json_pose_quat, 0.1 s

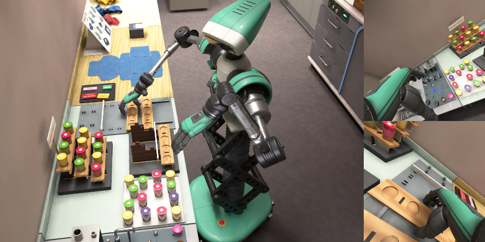R 498 -309 27, 1 6 -100, 100 -9 0, 69, tips 15 5 124, 21 89 125, 4 89 125, -13 89 122, -27 91 109. L 345 488 466, 0 0 -100, -100 0 0, 96, tips 15 12 123, 21 -106 124, 4 -106 125, -13 -107 122, -28 -104 102. Base. Camera 564 1362 1297, -16 -76 -63, -97 23 -2
{"right": {"position": [0.498, -0.309, 0.027], "rotation": [0.020, -0.736, -0.676, -0.025], "gripper": 0.069, "thumb": [0.015, 0.005, 0.124], "index": [0.021, 0.089, 0.125], "middle": [0.004, 0.089, 0.125], "ring": [-0.013, 0.089, 0.122], "little": [-0.027, 0.091, 0.109]}, "left": {"position": [0.345, 0.488, 0.466], "rotation": [0.001, -0.707, 0.707, 0.000], "gripper": 0.096, "thumb": [0.015, 0.012, 0.123], "index": [0.021, -0.106, 0.124], "middle": [0.004, -0.106, 0.125], "ring": [-0.013, -0.107, 0.122], "little": [-0.028, -0.104, 0.102]}, "base": [0.000, 0.000, 0.000]}

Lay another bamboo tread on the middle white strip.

{"right": {"position": [0.497, -0.308, 0.026], "gripper": 0.063, "thumb": [0.015, 0.009, 0.124], "index": [0.021, 0.085, 0.125], "middle": [0.004, 0.085, 0.125], "ring": [-0.013, 0.086, 0.122], "little": [-0.027, 0.087, 0.110]}}
